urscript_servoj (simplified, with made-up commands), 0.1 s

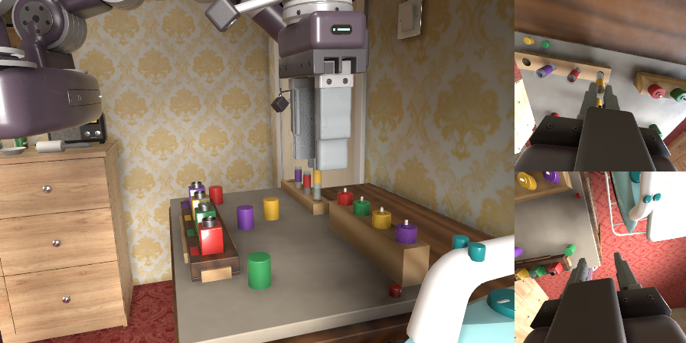R joints 21 24 21 104 0 31 -21, 408 -323 228, 0 0 -100, 0 -100 0, 50. L joints -13 62 13 57 0 46 12, 576 67 130, 1 -1 -100, -1 -100 1, 17. Torso joints 812. Base. Camera 262 -658 291, 23 95 -22, 97 -25 -4
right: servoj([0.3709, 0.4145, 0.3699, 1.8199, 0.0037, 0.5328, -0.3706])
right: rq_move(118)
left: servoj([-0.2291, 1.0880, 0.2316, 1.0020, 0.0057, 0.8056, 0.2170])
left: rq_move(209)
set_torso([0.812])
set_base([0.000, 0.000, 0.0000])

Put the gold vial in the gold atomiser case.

right: servoj([0.3713, 0.4131, 0.3703, 1.8214, 0.0040, 0.5317, -0.3713])
left: servoj([-0.2469, 0.9220, 0.2871, 1.1547, 0.0053, 0.7692, 0.2349])
left: rq_move(255)
set_base([0.000, 0.000, -0.0003])
